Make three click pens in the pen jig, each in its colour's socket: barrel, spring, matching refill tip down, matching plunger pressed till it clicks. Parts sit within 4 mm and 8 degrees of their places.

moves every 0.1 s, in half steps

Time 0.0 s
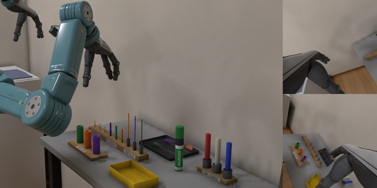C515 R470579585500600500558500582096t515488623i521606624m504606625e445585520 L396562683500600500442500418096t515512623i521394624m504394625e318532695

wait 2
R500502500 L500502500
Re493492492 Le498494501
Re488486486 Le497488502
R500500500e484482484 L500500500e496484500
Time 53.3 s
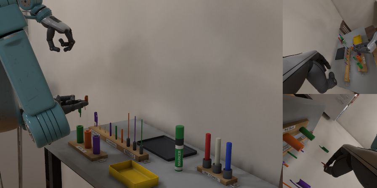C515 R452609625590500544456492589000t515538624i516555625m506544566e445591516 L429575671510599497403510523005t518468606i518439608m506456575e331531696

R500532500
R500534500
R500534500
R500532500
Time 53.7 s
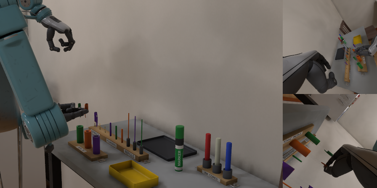C515 R452616625590500544456493589000t515538624i516555625m506544566e444591518 L429575671510599497403510523005t518468606i518439608m506456575e331531696

R500520500
hold
hold
hold
Rt501503499i500497499 L513516502
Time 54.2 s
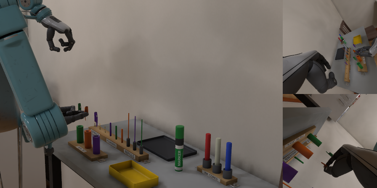C515 R452618625590501544456493589000t515538624i516554625m506544566e443591519 L429575671510599497403510523005t518468606i518439608m506456575e331531696

R502502499t499500500i500499500 L528532505
R502504499t500499500i500501500 L545554506500502500500
R499502498t500498500i500502500 L558568508
R492490491499500503500i500502500 L565578509
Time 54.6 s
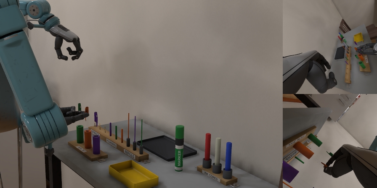C515 R452618625590500544456493589000t515536624i516556625m506544566e443591518 L437584672510599497403510524005t518468606i518439608m506456574e339536697

R488474479499502505500t501497500i500503500 L568582510e566540495
R508452466499504514500t500498500i499504500m500500502 L566584511
R533438456497506523500t500498500m500501504e530478444 L563586510
R543444455497506532500m500500504e536474447 L553592509
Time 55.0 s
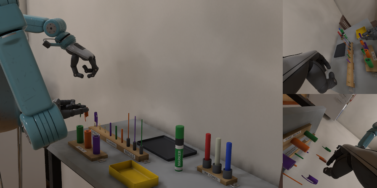C515 R454610618590510542459490591003t515534624i516560625m506544568e446589510 L450602674510599497404510524005t518468606i518439608m506456574e353545695

R540456461497508534500t500499500m500501504e533474456 L541598507
R533468465496508537500m500500502 L525604504
R532474468494508538500m500500502 L514604504
R532480468495508540500m500500502 L505606501
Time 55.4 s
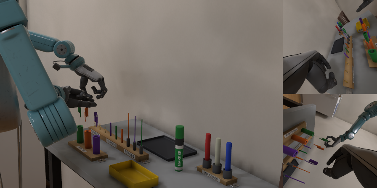C515 R461603610586535536467484593004t515533624i515560625m506544571e452584502 L457623675510599497404510524005t518468606i518439608m506456574e361555690

R532482470495510540500 L503602501
R532484470495510540500m500500502 L501586502502500499500
R531484473494508538500 L500568500
R531484473496508537500m500499501 L500548500
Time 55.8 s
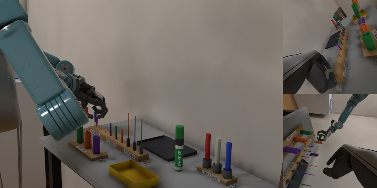C515 R468601604575559530478480595004t515533624i515560625m507544574e459578498 L457641675510599498404510524005t518468606i518439608m506456574e366563684

R530486471495508540500 L500534500
R532486470495508540500 L501518502
R531486473495508540500
R531488473494508538500
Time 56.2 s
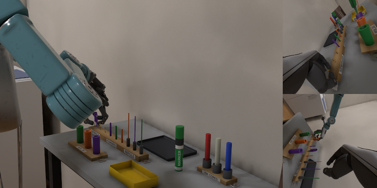C515 R473598598557578523490479597004t515533624i515560625m507544574e467569493 L457645675510599498404510524005t518468606i518439608m506456574e367566682

R531490473494508538500 L498500501
R533492472495508540500
R533492472495508540500
R533492472495510540500
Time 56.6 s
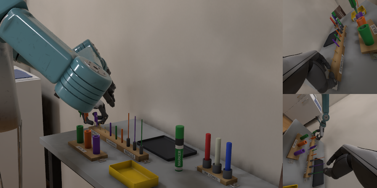C515 R479597592535592517501481598004t515533624i515560625m507544574e472558488 L457645675510599498404510524005t518468606i518439608m506456574e367566682

R531492473493508541500
R529492474494508538500
R527492475495508535500
R521494481495506528500
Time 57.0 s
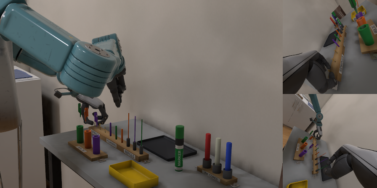C515 R484596587510599512511487599004t515533624i515560625m507544574e475550485 L457645675510599498404510524005t518468606i518439608m506456574e367566682

R515496487498504520500
R508498493499502510500
hold
hold
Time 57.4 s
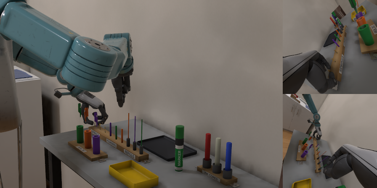C515 R486595585502599510514489598004t515533624i515560625m507544574e475548484 L457645675510599498404510524005t518468606i518439608m506456574e367566682

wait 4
R498500501
hold
hold
hold
Rt500498501i500503501
Rt500489502i499514502
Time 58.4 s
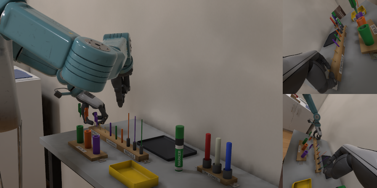C515 R486595585502599510514490598006t515532625i515562626m507544574e475548485 L457645675510599498404510524005t518468606i518439608m506456574e367566682

Rt500474503i499529502
Rt500464500i499536499
Rt500466496i501530495
Ri501517496
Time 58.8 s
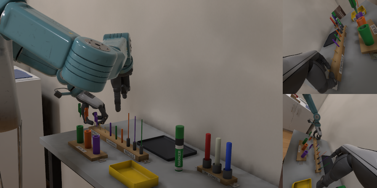C515 R486595585502599510514490598064t515494625i515601625m507544574e475548485 L457645675510599498404510524005t518468606i518439608m506456574e367566682

hold
hold
Rt500499500
hold
L503502501
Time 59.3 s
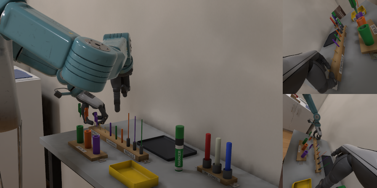C515 R486595585502599510514490598073t515487623i515606624m507544574e475548485 L457645675510599498404510524005t518468606i518439608m506456574e367566682

Lt500495500i501505500
L503500501
L500498500i501505500
L500496500t500503500i500505500
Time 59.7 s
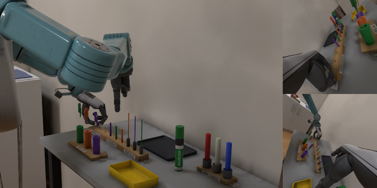C515 R486595585502599510514490598072t515488623i515606624m507544574e475548485 L457646675510599498404510524000t518464607i519443608m506457574e367566682

Li500505500
L500498500t500501499i500501499
L500498500t500496498i500502498m500500498
Lt500498500i500502500m500499500
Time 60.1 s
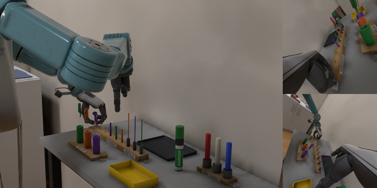C515 R486595585502599510514490598072t515488623i515606624m507544574e475548485 L457645675510599498404510524000t518465606i519447607m506457574e367565682

Lt500496501
Lt500499500i500500499m500500501
Lt500498498i500501498m500500497
L500498500
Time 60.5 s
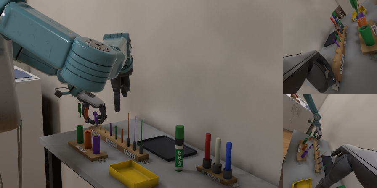C515 R486595585502599510514490598072t515488623i515606624m507544574e475548485 L457645675510599498404510524000t518464606i519447607m506456573e367565682

L500484500t500497499i500503499m500500497
L502466499m500500497e492478518
L501442495m500500497e488466528
L501422490m500500497
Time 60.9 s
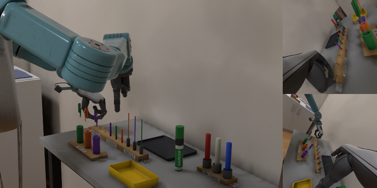C515 R486595585502599510514490598072t515488623i515606624m507544574e475548485 L457638675510599498404510524000t517463606i519448607m507456569e366562685

R500500500 L502408487m500500497
L502402483
L503408466
L505420444498496501500
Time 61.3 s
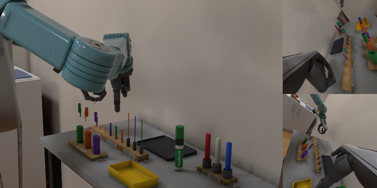C515 R486595585502599510514490598072t515488623i515606624m507544574e475548485 L458619671510599498404510524000t517463606i519448607m507456566e362554690

L509442423498494501500
L512462408500492500500
L512478401500492500500
L511484399499492498500
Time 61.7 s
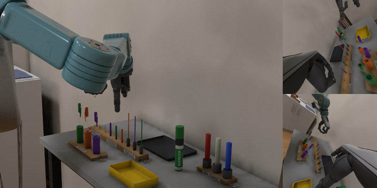C515 R486595585502599510514490598072t515488623i515606624m507544574e475548485 L460610656510599498403510520000t517463606i519448607m507456566e366557688

L510488404497494499500
L509492412498496501500
L509498423e540520470
L509502431500498500500e536518470
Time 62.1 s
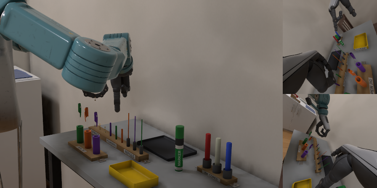C515 R486595585502599510514490598072t515488623i515606624m507544574e475548485 L462608635510599498402510516000t517463606i519448607m507456566e373563681

L508504438
L507504440
L507506443
L505506444
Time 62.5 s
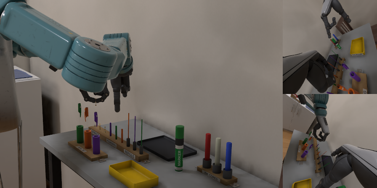C515 R486595585502599510514490598072t515488623i515606624m507544574e475548485 L464609623510599498402510515000t517463606i519448607m507456566e380567675

L504504451
L505502460
L503502477
hold
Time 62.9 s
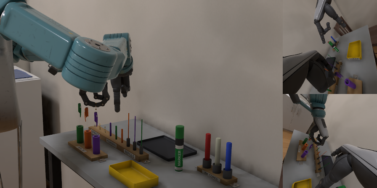C515 R486595585502599510514490598072t515488623i515606624m507544574e475548485 L465610614510599498402510515000t517463606i519448607m507456566e383570670

hold
hold
hold
L499506498
L501512497
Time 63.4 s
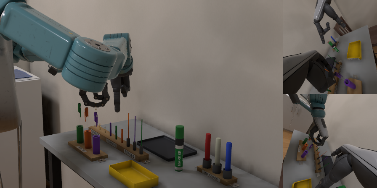C515 R486595585502599510514490598072t515488623i515606624m507544574e475548485 L465610614510599498402511515000t517463606i519448607m507456566e383570670

L501514497
L500512500
L500512500
L501510502
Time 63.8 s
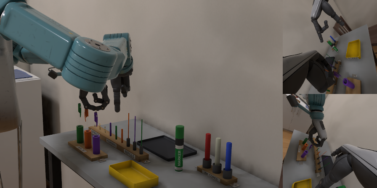C515 R486595585502599510514490598072t515488623i515606624m507544574e475548485 L465613614510599498402511515000t517463606i519448607m507456566e383571669

L500506500
hold
hold
hold
R500502500t500507502i500495502 Lt501499500i500501500
